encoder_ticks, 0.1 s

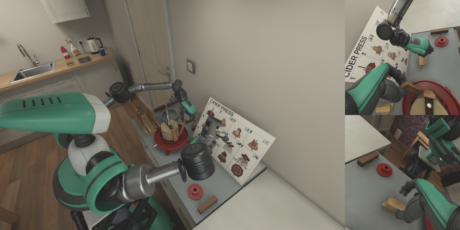R joints 118 39 -129 78 -45 98 38, 464 -254 75, 0 0 -100, -98 19 0, 44, tips 15 18 124, 24 76 125, 6 76 125, -10 40 66, -21 38 59. L joints 114 5 -98 58 117 -74 -12, 539 -84 197, -23 22 -95, -38 88 29, 6, tips 15 -36 124, 23 -57 125, 6 -57 125, -10 -43 56, -22 -41 51. Torso joints 219. Base. Camera 59 -579 831, 48 60 -64, 72 -69 -11
3395,2492,582,2935,1534,3162,2481,44,15,18,124,24,76,125,6,76,125,-10,40,66,-21,38,59,3347,2101,932,2712,3380,1202,1916,6,15,-36,124,23,-57,125,6,-57,125,-10,-43,56,-22,-41,51,219,0,0,2048

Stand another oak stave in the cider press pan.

3395,2493,581,2937,1534,3161,2481,44,15,17,124,24,77,125,6,77,125,-10,40,65,-21,39,59,3351,2113,912,2739,3391,1223,1923,0,16,-55,117,21,-46,121,5,-49,121,-10,-43,56,-21,-41,51,220,0,0,2048
